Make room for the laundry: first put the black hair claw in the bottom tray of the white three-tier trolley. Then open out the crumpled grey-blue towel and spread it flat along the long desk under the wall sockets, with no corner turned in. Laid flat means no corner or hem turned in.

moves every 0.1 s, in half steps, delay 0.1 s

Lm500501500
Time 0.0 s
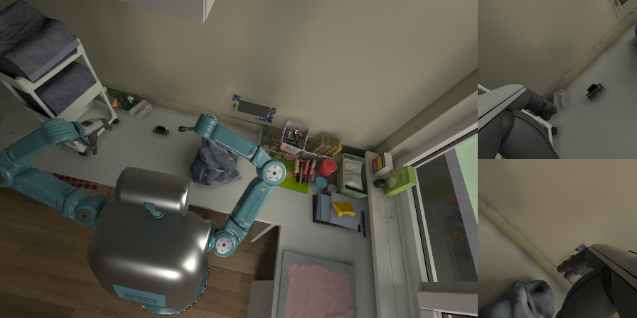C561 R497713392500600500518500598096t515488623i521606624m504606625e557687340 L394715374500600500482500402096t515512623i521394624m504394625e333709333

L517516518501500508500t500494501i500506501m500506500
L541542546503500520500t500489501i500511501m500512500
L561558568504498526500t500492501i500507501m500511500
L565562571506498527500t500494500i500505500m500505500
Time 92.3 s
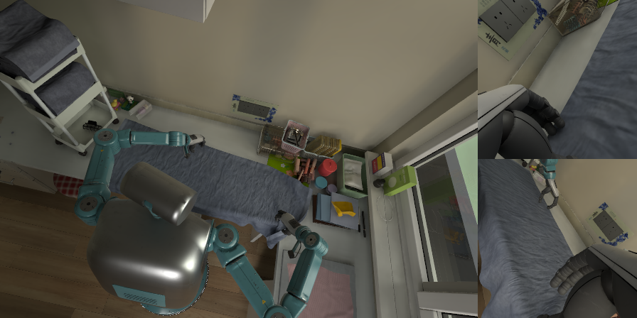C561 R586756307496600509458490590040t515519624i521574625m504574625e564716223 L484786415504600505429506430041t516481624i521426625m504425625e393732381

L502506520
hold
Lt499498499
hold
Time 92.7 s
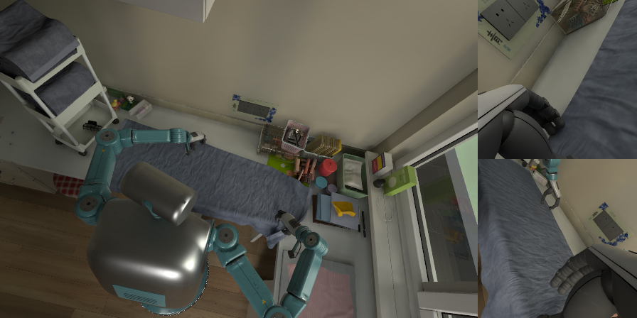C561 R586756307496600509458490590040t515519624i521574625m504574625e564716223 L484786419504600505429506430041t516481624i521426625m504425625e394732381

Lt499498500
Lt499498500
Li500502500
Lt500494500i499504500m500502500
Lt500493500i499505500
Lm500502500
Lt500497500m500502500
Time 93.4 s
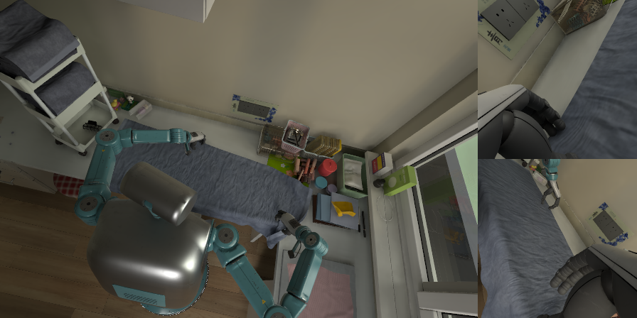C561 R586756307496600509458490590040t515519624i521574625m504574625e564716223 L484786419504600505429507430034t516477624i521430625m504427625e394733381

L500506500m500502500
Lm500502500
hold
Lt499500500
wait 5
R496524493495510498500t500495500i500505500m500505500 Lt500501500
R495548487487520498500t500489500i500511500m500511500
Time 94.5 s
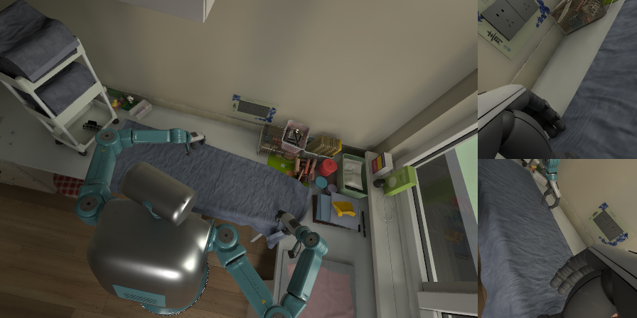C561 R586757307496600508459491591040t515519624i521574625m504575625e564716223 L484786419504600505429507430031t515476624i521431625m504429625e394733381

R493556483485524497500t500485500i500515500m500515500
R493558483486524496500
R495558482486524496500
R496556484486524496500
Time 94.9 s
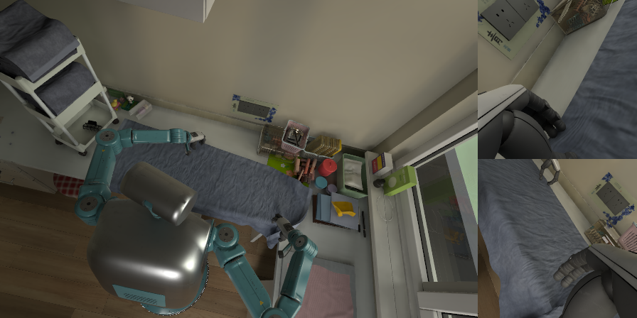C561 R585769303500600498476502597070t515505624i521589625m504590626e559712221 L484786419505600505429507430031t515476624i521431625m504430625e394733381

R497554486486522496500
R496554488488520495500
R498552492493514492500
R501548493495510491500
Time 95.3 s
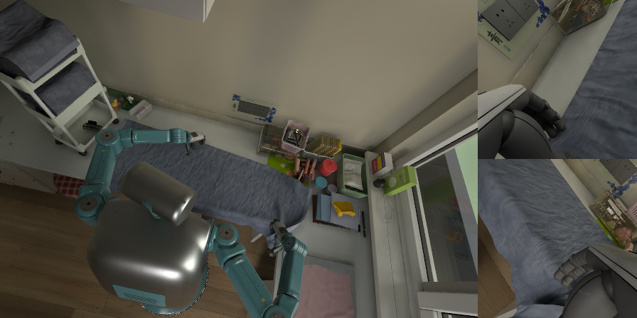C561 R584781300502599489492511599072t515503624i521590625m504590625e558707221 L484786419505600505429507430031t515476624i521431625m504430625e394733381

R502546495498508492500
R502546495498506492500e514498509
R502546495497506490500e516502509
R500548496495508491500e518506508
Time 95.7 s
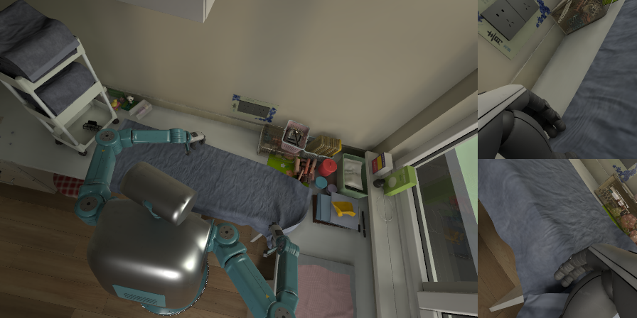C561 R585791298508599487498513599072t515503624i521590625m504590625e560705223 L484786419505600505429507430031t515476624i521431625m504430625e394733381

R500548496495508491500e516518505
R502544495498506492500
R503526496499504494500
hold
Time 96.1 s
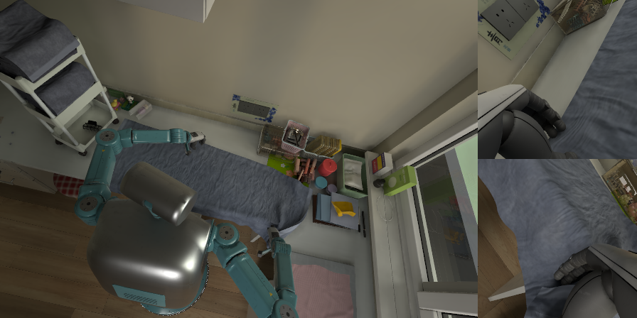C561 R585801297512598484504515599072t515503624i521590625m504590625e564709224 L484786419504600505429507430031t515476624i521431625m504430625e394733381

hold
hold
hold
hold
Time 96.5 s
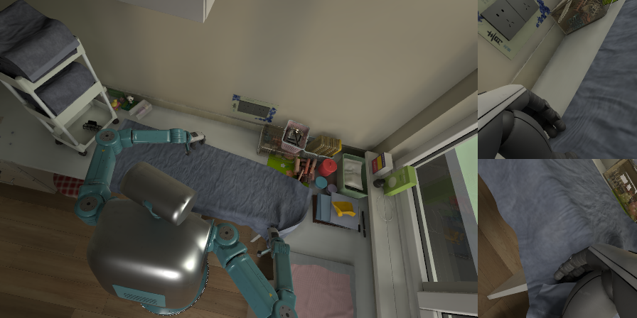C561 R585801297513598484505515599072t515503624i521590625m504590625e564710224 L484786419505600505429507430031t515476624i521431625m504430625e394733381

hold
hold
hold
hold
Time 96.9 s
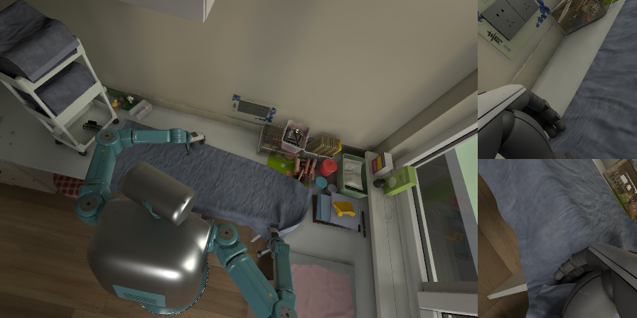C561 R585801297513598484505516599072t515503624i521590625m504590625e564710224 L484786419505600505429507430031t515476624i521431625m504430625e394733381

hold
hold
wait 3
R503504501t500503500i500498500m500498500e506494506
R504506500t500505500i500495500m500495500e510488510
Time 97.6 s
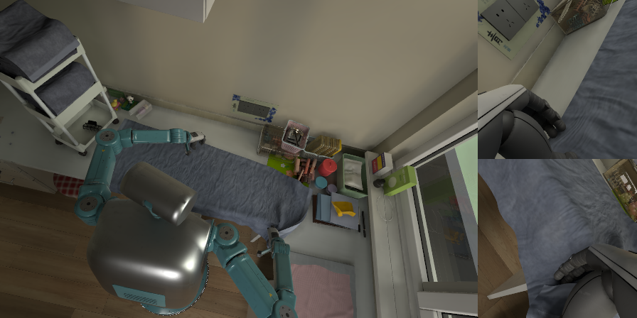C561 R585801297513598484505515599072t515503624i521590625m504590625e564710224 L484786419505600505429507430031t515476624i521431625m504430625e394733381

R504504500t500505500e507492508
Rt500505500i500495500m500495500e501498502
Rt500505500i500495500m500495500
Rt500504500i500495500m500495500
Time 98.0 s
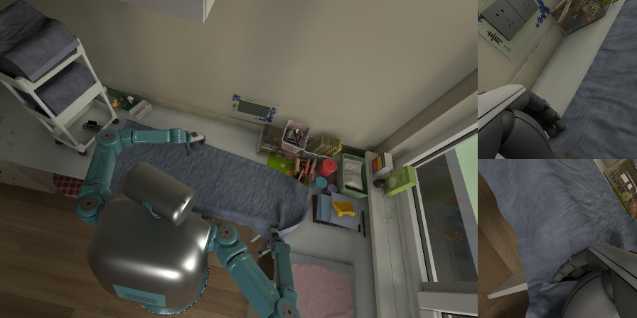C561 R586802297513598484505516599060t515509624i521584625m504585626e565708225 L484786419505600505429507430031t515476624i521431625m504430625e394733381

Rt500504500i500495500m500495500
Rt500504500i500495500m500495500
Rt500504500i500495500m500495500
Rt500504500i501495500m500495500
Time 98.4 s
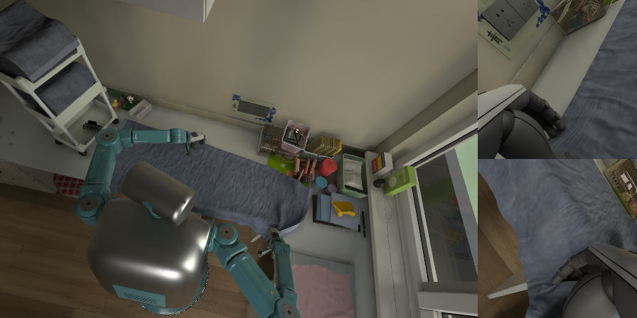C561 R586802297513598484505516599049t515514624i521578625m504578626e565708225 L484786419505600505429507430031t515476624i521431625m504430625e394733381

Rt500504500i501495500m500495500
Rt500504500i500495500m500495500
Rt500504500i500495500m500495500
Rt500504500i500495500m500494500
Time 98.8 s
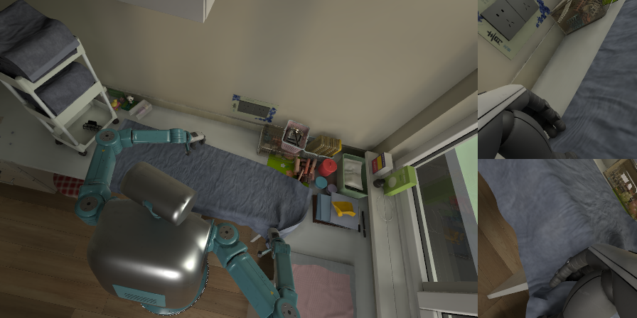C561 R586802297513598484505516599038t515519624i521572625m504572626e565708225 L484786419505600505429507430031t515476624i521431625m504430625e394733381

Rt500504500i500495500m500495500
Rt500504500i500495500m500494500
Rt500505500i500495500m500494500
Rt500505500i500494500m500494500
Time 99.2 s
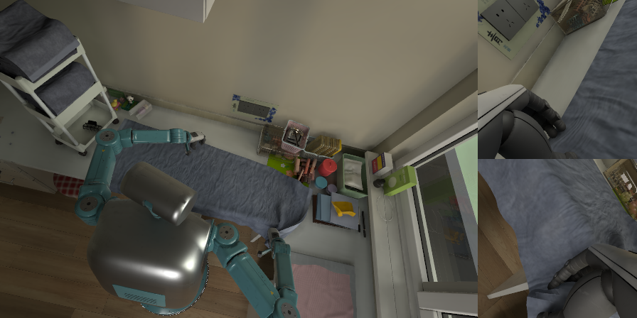C561 R586802297513598484505516599027t515523624i521565626m504565626e565708225 L484786419505600505429507430031t515476624i521431625m504430625e394733381

Rt500505500i500494500m500494500
Rt500505500i500494500m500494500
Rt500505500i500494500m500494500
Rt500505500i500494500m500494500
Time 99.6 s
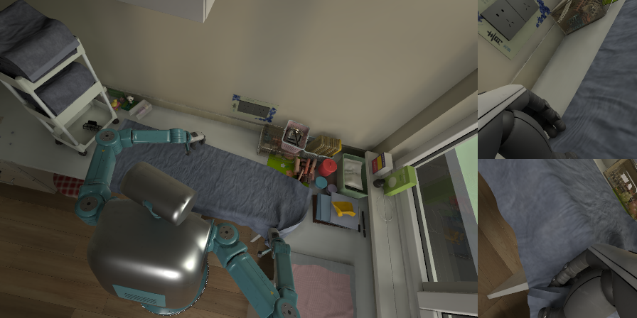C561 R586802297513598484505516599014t515529625i521558626m504557626e565708225 L484786419505600505429507430031t515476624i521431625m504430625e394733381

Rt500505500i500494500m500494500
Rt500506500i500493500m500494500
Rt500506500i500493499m500494500
Rt500507499i500493498m500495499
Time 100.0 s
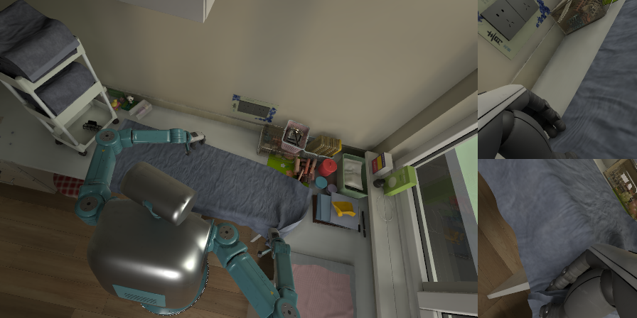C561 R586802297513598484505516599004t515533625i522554627m504550626e565708225 L484786419505600505429507430031t515476624i521431625m504430625e394733381

Rt500505499i499494498m500498499
Rt501517495i498487495m500494497
Rt503527490i497480492m501491495
Rt504533486i497477489m501489494
Ri497477489
hold
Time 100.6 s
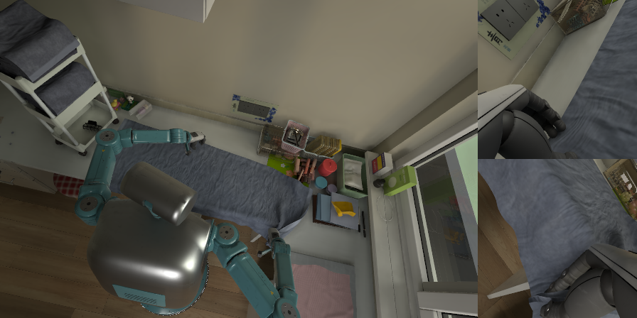C561 R586802297513598484505516599000t515534625i521551626m505548626e565708225 L484786419505600505429507430031t515476624i521431625m504430625e394733381

Rm500489493
hold
hold
Rt504532486
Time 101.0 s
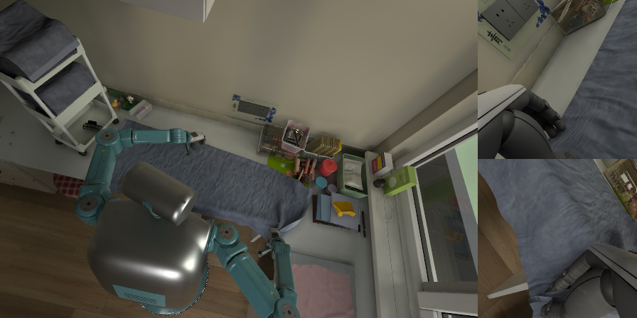C561 R586802297513598484505516599000t514535625i521551626m503548625e565708225 L484786419505600505429507430031t515476624i521431625m504430625e394733381

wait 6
R498482496500490509500e506460515
R496464493500482513500e500448516
R499456494504478516500e485478497
R496450493504474520500e477514478
